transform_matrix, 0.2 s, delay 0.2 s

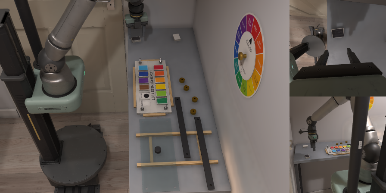R 414 296 78, -1 0 -100, 98 18 -1, 61. Base. Camera 406 -1027 1103, 3 66 -75, 100 -4 0
matrix: -0.177 0.984 -0.006 0.414 0.984 0.177 0.000 0.296 0.001 -0.006 -1.000 0.078; gripper: 0.061
base: 0.000 0.000 0.000

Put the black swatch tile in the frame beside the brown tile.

matrix: -0.206 0.978 0.002 0.410 0.978 0.206 0.002 0.347 0.001 0.003 -1.000 0.047
